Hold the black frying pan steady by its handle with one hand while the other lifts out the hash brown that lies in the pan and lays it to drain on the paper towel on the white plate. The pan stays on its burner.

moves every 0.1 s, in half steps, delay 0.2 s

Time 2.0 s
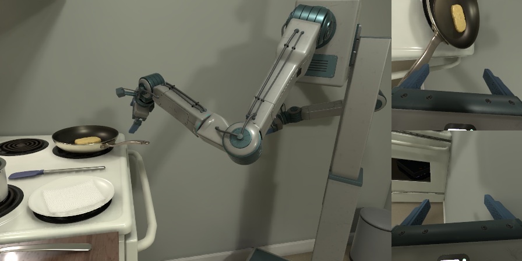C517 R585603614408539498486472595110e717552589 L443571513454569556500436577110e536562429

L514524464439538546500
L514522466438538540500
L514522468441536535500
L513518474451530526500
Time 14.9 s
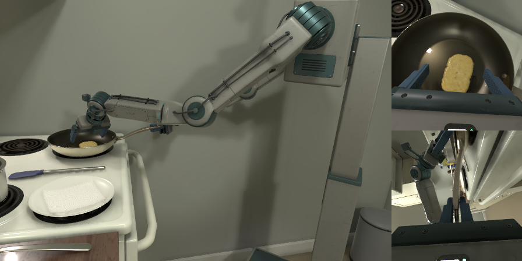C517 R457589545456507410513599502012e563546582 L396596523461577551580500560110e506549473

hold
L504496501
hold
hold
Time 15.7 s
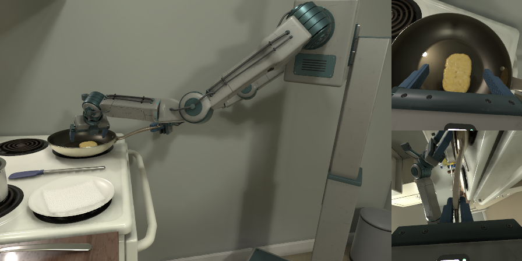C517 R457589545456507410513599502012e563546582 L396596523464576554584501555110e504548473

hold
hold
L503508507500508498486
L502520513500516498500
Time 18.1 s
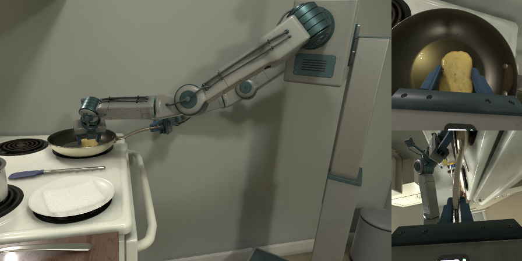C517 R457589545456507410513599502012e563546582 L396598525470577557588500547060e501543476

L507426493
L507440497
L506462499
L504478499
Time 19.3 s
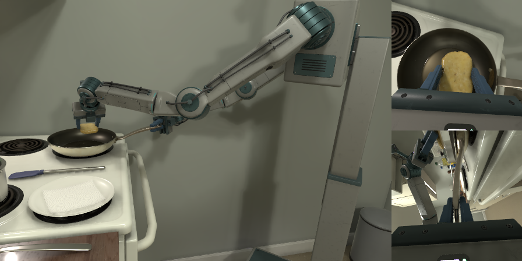C517 R457589545456507410513599502012e563546582 L396584524470577557588499547059e502544472

hold
hold
hold
hold
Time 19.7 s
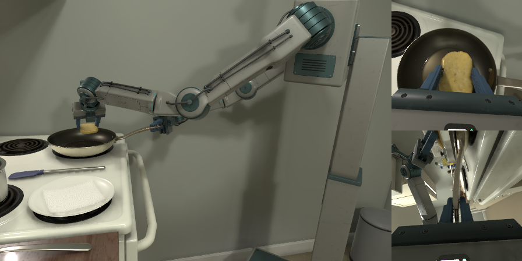C517 R457589545456507410513599502012e563546582 L396584524470577557588499547059e502544472

hold
hold
hold
L507494485500494500500
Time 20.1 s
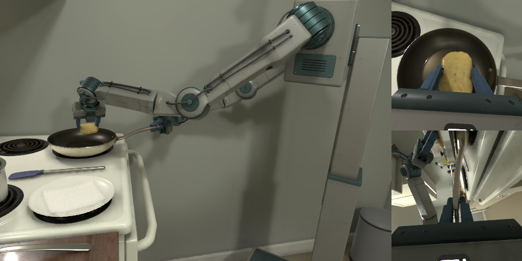C517 R457589545456507410513599502012e563546582 L396584524470577557588499547059e502544472

L512492468500488500500
L516492444500478500500
L520492428500472500500
L524490409500464502500
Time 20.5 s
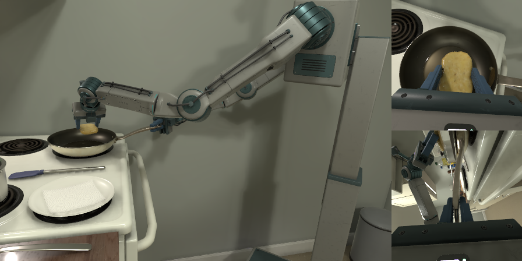C517 R457589545456507410513599502012e563546582 L397583519467577555585499552059e504547467

L526490395500458502500
L528490387500454502500
L530490383502454500500
L530490383500454500500
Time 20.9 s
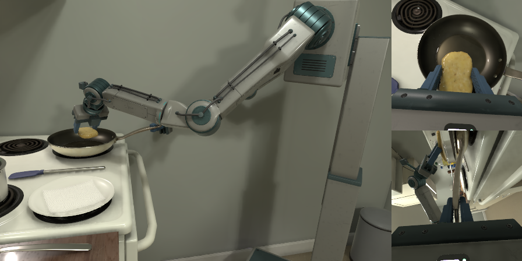C517 R457589545456507410513599501012e563546582 L400583503455577546571500570059e512553452

L531492381500454500500
L531494381500452500500
L531496381500452500500
L533496382500452500500
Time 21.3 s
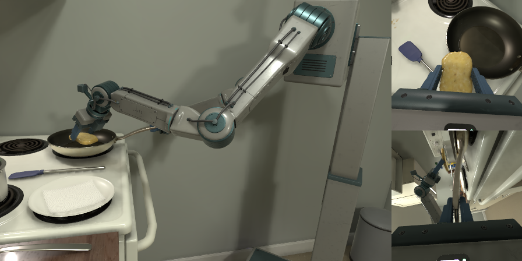C517 R457589545456507411513599501012e563546582 L405582483444577532550500587059e520553435

L533498382500454502500
L533500380500454502500
L533502380500452502500
L533504380500452500500
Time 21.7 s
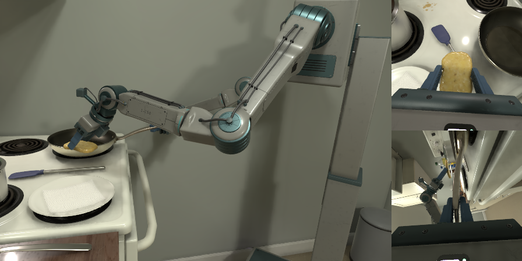C517 R457589545456507411513599501012e563545582 L409582465438577518528500596059e526550423

L535510380500452500500
L535524380500454500500
L534542386500456500500
L528562405500466500500
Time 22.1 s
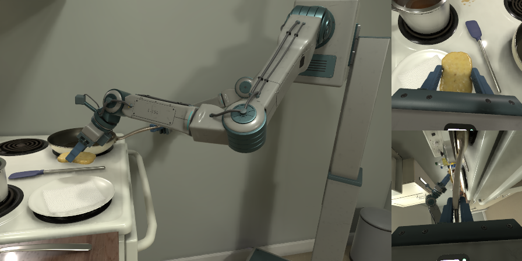C517 R457589545456507411513599501012e563545582 L414585442436576498497500600059e533541407

L522574431500476500500
L516572456
L512562478
L510546490
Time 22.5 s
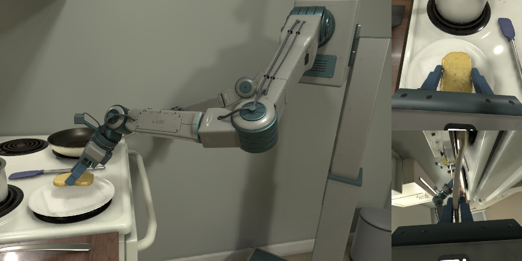C517 R457589545456507411513599502012e563545582 L418597429437577488481499598059e537542404

L507534495498498500529
L505518497
hold
L504498501
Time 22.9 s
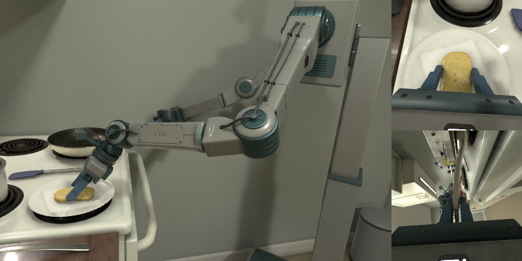C517 R457589545456507411513599502012e563545582 L418604427437577487480500598059e539546407

hold
hold
hold
hold
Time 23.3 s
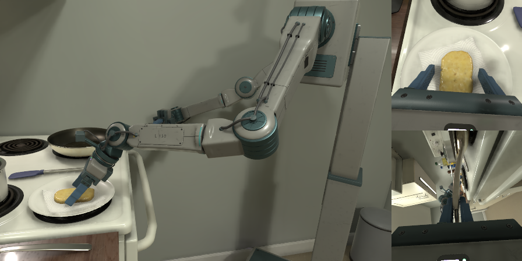C517 R457589545456507411513599502012e563545582 L418604427437577487479500598088e539546407

R506492501498500502540 L506472501
R506492501498500502540 L510446504
R506492501498500502540 L517410517500500502500
R508494499500500502540 L524390539500498502522
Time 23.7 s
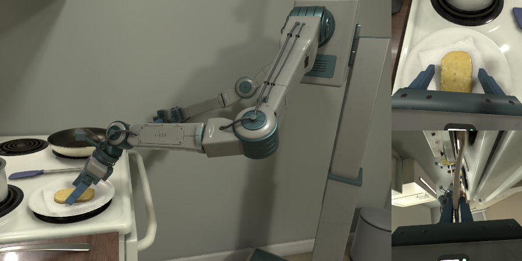C517 R457589545456507410513599501012e563545583 L419601427437577487480500598088e538544406

R508494499500500502534 L529398578499498504500
R510496500 L531418615499496506500
R526492492498490500500 L534444644499496506500
R547492484496476499500 L532456658499494506500
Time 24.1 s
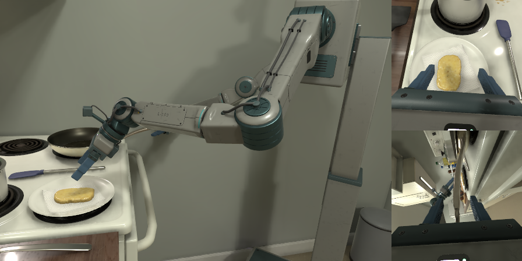C517 R458589545456506410512599501053e563545583 L423586438436576486479500598088e538539402

R581492477492460501500 L533464662499494506500
R609498478487452504500 L533470664499494506500
R625528495482464513500 L535474662499494506500
R626560514474486522500 L537478665499494504500
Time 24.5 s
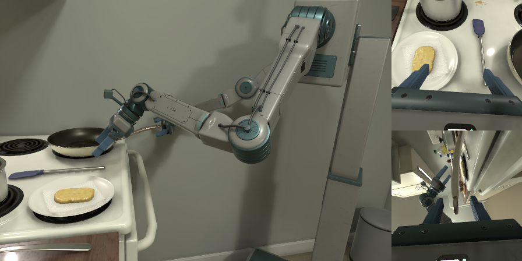C517 R468588541473503404512599500053e564546582 L428580464434573483475500597110e537558423

R613584530473508530500 L537482665500494502500
R599590537476522532500 L536486667500494502500
R577576536483526528500 L534490666500494500500
R558558528490524521500 L535494664
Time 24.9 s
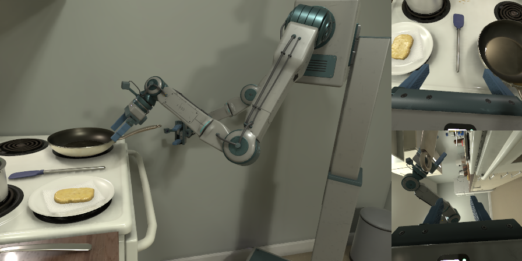C517 R486601545475486404497599486053e573556584 L434577491434572481472500596110e540573455

R536532516496516513500 L537496663500494498500
L537500661
L536500658502494498500
L533502648502496498500
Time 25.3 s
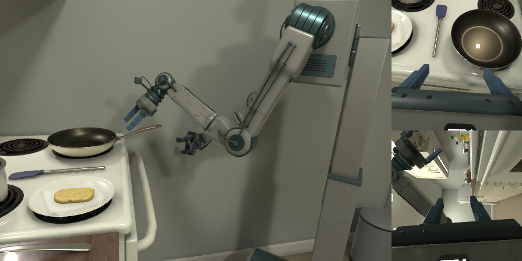C517 R493609548467479408486597483053e580562584 L439577518435573479469500595110e546576489

L528500622502496498500
L521500591
L513498553
hold
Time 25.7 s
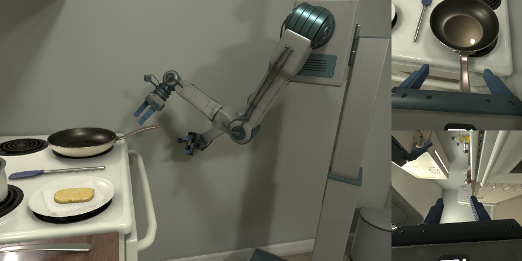C517 R493609549467479408485597483053e580562584 L444578540436574478467500594110e551572510

hold
hold
hold
hold
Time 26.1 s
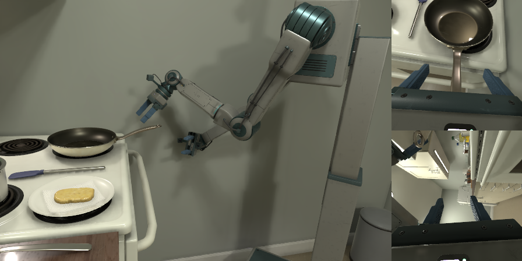C517 R493609548467479408486597483053e580562584 L444578543436574478466499594110e552571513

hold
hold
L500498498
hold
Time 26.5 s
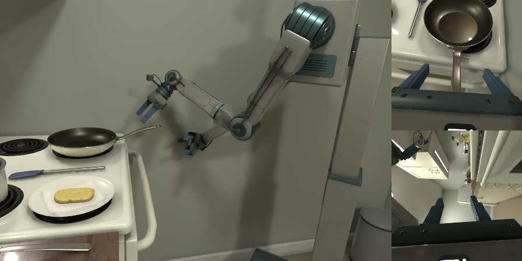C517 R493609549467479408486597483053e580562584 L444578543436574478467499594110e552571513

hold
hold
L502500500500500500460
L502516500500498500460
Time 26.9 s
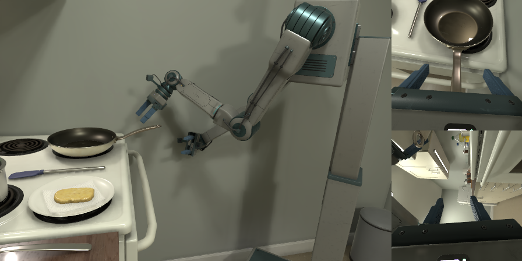C517 R493609548467479408486597483053e580562584 L444578543436574478467499594110e552571513

L502538500500498498460
L500562500
L500576502
L500574500498500500460
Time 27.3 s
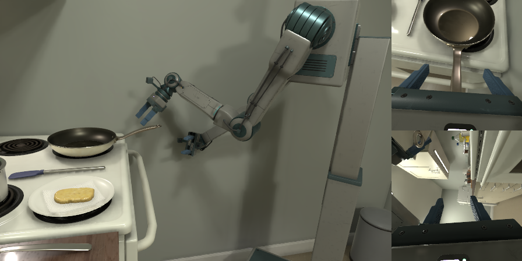C517 R493609548467479408486597483053e580562584 L444583543437574477466500594092e552572512

L502560500498500500479
L502534500
hold
hold
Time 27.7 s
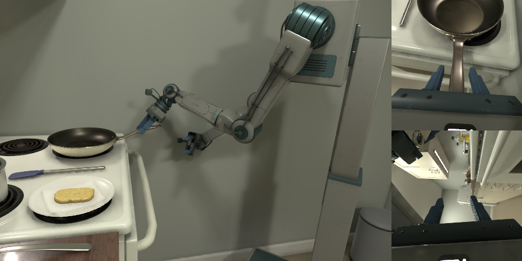C517 R493609548467479408486597483053e580562584 L444595543437574476466501594050e554573510

L504498501502500500464
hold
hold
hold
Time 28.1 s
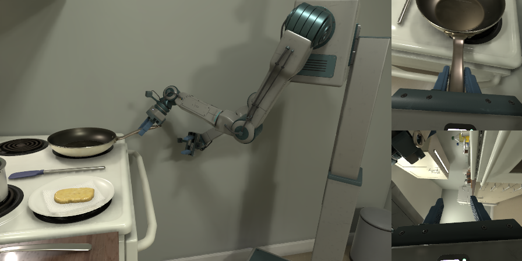C517 R493609548467479408486597483053e580562584 L444595544437574477466500594027e554573510

L502498498500500500500
L506498489500506500500
L510498477500514500500
L513498462500524500500
